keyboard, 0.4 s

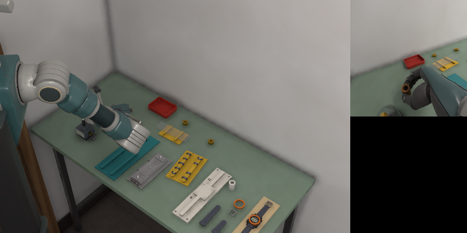R -263 1375 1532, -18 71 68, 97 3 23, 18, tips 15 30 124, 24 62 126, 7 62 124, -10 42 56, -22 42 51. Base. Camera 2241, -1 68 74, 100 2 0

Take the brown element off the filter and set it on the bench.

> d8 f35 w23 e2 x15
